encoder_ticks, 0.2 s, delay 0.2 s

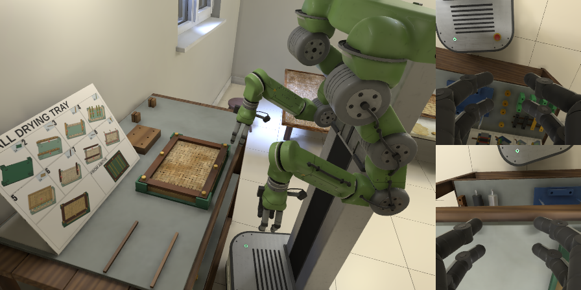R joints -7 -62 54 126 117 145 52, 260 -197 45, 12 -7 -99, 26 96 -3, 59, tips 18 -38 147, 18 37 147, -18 38 147, -18 -38 147. L joints -4 -46 12 147 120 148 29, 191 190 -9, 0 0 -100, 7 100 0, 35, tips 19 25 146, 18 -25 147, -18 -25 147, -18 25 147. Torso joints 667. Base. Camera 410 785 665, -6 -83 -56, -100 0 10
1972,1344,2661,3482,3382,3697,2639,59,18,-38,147,18,37,147,-18,38,147,-18,-38,147,2007,1525,2188,3716,3411,3733,2380,35,19,25,146,18,-25,147,-18,-25,147,-18,25,147,667,0,0,2048

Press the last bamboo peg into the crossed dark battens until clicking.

2005,1343,2482,3573,3463,3665,2448,60,18,-38,147,18,38,147,-18,38,147,-18,-38,147,2007,1497,2236,3696,3413,3730,2383,35,19,25,146,18,-25,147,-18,-26,147,-18,25,146,664,0,0,2048
